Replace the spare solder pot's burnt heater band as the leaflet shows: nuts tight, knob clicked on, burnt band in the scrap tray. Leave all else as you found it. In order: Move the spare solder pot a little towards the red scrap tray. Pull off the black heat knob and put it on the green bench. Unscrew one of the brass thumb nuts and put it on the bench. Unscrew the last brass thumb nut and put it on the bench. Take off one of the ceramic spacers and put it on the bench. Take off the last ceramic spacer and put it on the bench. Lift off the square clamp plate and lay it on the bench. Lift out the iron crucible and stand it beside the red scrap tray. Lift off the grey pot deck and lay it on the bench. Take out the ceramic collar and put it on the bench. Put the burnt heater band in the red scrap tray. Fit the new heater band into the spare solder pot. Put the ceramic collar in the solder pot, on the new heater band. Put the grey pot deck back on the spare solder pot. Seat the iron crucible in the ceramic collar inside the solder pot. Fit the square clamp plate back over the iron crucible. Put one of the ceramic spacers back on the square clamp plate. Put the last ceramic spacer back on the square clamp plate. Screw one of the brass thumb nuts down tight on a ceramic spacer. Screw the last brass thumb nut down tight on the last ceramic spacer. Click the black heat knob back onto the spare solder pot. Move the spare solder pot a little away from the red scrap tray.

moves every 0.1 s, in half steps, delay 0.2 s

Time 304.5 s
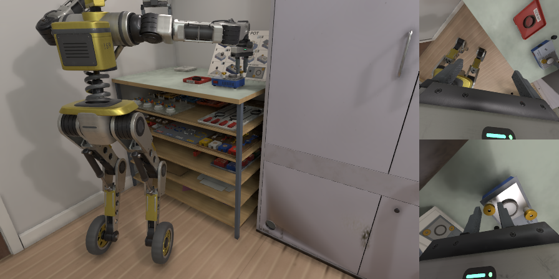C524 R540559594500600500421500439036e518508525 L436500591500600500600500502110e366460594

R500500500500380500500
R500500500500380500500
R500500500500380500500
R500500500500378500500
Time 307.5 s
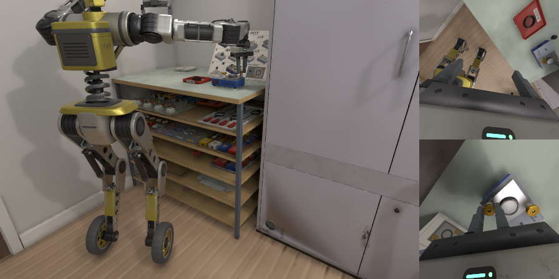C524 R540559593500600500405500470024e518508525 L436500591500600500600500502110e366460594

R500500503502622501500
R500500503500620500500
R500500503500620500500
R500500503500622500500
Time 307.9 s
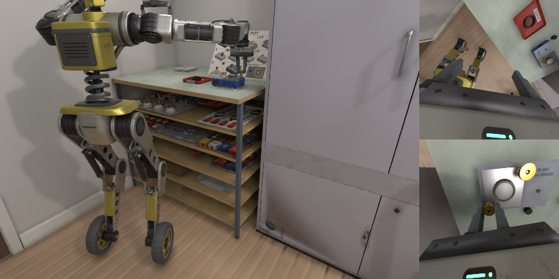C524 R540559593500600500416500555024e518509525 L436500591500600500600500502110e366460594

R502500501500622500500
R502500501500622500500
R502500501500622500500
R502500501500622500500
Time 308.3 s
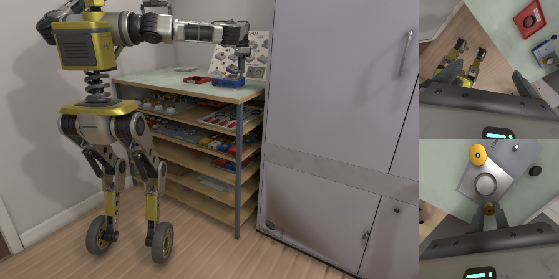C524 R540559594500600500478500598024e518509525 L436500591500600500600500502110e366460594

R502500501500620500500
R502500501500620500500
R502500501500622500500
R502500501500614500500e502492501
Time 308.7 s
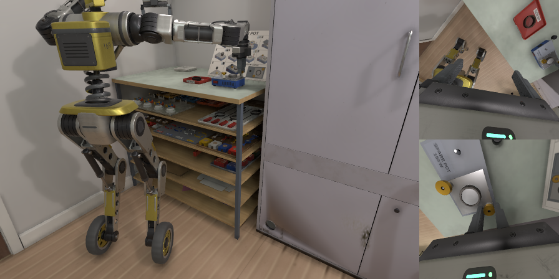C524 R540559594500600500570500571024e518509525 L436500591500600500600500502110e366460594

R500500500500572500500
R500500500500528500500
hold
hold
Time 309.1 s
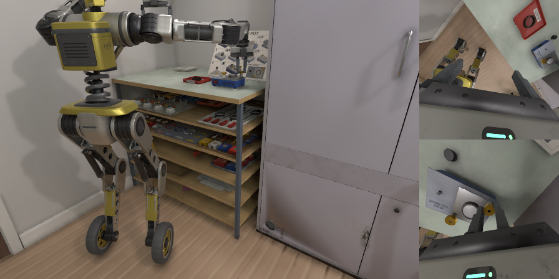C524 R540559594500600500600500505024e518508525 L436500591500600500600500502110e366460594

R500500500500500500512
hold
hold
hold
